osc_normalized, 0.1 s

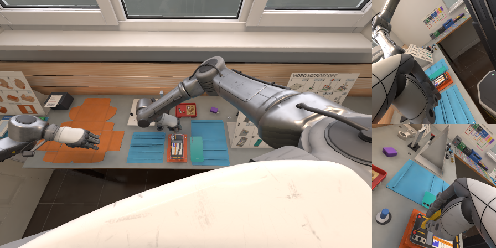R 504 -69 117, -3 -5 -100, -44 -90 6, 4, tips 17 41 133, 25 61 134, 7 62 134, -11 36 73. L 452 302 240, -9 -29 -95, 30 91 -30, 0, tips 23 -48 87, 19 -50 134, 6 -47 80, -11 -44 71. Base. Head -18 60. Camera 120 -18 834, 47 -16 -87, -31 -95 0

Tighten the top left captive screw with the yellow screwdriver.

[-0.002, -0.002, -0.006, 0.000, 0.000, 0.000, 1.00, 0.000, 0.000, 0.000, 0.000, 0.000, 0.000, 0.000, 0.000, 0.000, 0.000, 0.000, 0.000, 0.000, 0.000, 0.000, 0.000, 0.000, 0.000, 1.00, 0.000, 0.000, 0.000, 0.000, 0.000, 0.000, 0.000, 0.000, 0.000, 0.000, 0.000, 0.000, 0.000, 0.000, 0.000, 0.000, 0.000]
